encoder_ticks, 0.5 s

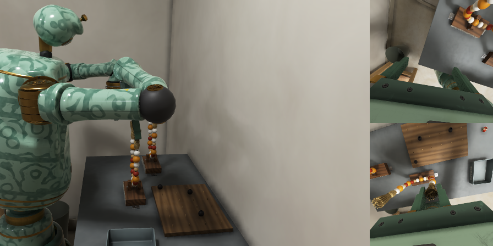R joints 104 38 -78 135 137 -124 148, 365 -128 259, 16 -2 -99, -12 -99 0, 27. L joints 81 80 -63 133 135 -121 95, 360 332 215, 0 -1 -100, 1 -100 1, 110. Torso joints 276. Base. Camera 123 -1173 583, 35 90 -25, 94 -35 6
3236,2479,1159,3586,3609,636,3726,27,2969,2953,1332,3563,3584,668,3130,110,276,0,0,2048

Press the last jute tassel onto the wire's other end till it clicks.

3213,2477,1164,3590,3597,625,3736,0,2968,2953,1332,3563,3584,668,3130,110,276,0,0,2048
